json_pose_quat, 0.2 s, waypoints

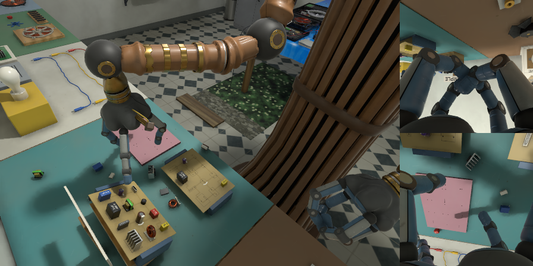R 636 -190 118, -13 -1 -99, 85 -51 -11, 91, tips 0 -61 179, 146 0 157, 0 49 179, -146 0 158. L 393 275 133, 72 -26 -64, -18 82 -54, 0, tips 0 -3 133, 8 6 151, -3 -6 152, -7 8 151. Base. Camera 765 309 652, -42 -57 -70, -84 54 6
{"right": {"position": [0.636, -0.190, 0.118], "rotation": [0.029, -0.867, -0.493, 0.057], "gripper": 0.091, "thumb": [0.000, -0.061, 0.179], "index": [0.146, 0.000, 0.157], "middle": [0.000, 0.049, 0.179], "ring": [-0.146, 0.000, 0.158]}, "left": {"position": [0.393, 0.275, 0.133], "rotation": [0.360, -0.196, 0.884, -0.227], "gripper": 0.000, "thumb": [0.000, -0.003, 0.133], "index": [0.008, 0.006, 0.151], "middle": [-0.003, -0.006, 0.152], "ring": [-0.007, 0.008, 0.151]}, "base": [0.000, 0.000, 0.000]}

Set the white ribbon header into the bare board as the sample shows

{"right": {"position": [0.642, -0.189, 0.119], "rotation": [0.015, -0.936, -0.348, 0.052], "gripper": 0.069, "thumb": [0.000, -0.049, 0.179], "index": [0.146, 0.000, 0.158], "middle": [0.000, 0.037, 0.168]}, "left": {"rotation": [0.359, -0.200, 0.882, -0.229], "thumb": [0.000, 0.008, 0.162], "index": [0.007, -0.002, 0.028], "middle": [0.001, -0.010, 0.027], "ring": [-0.011, -0.002, 0.025]}, "base": [0.000, 0.000, -0.001]}
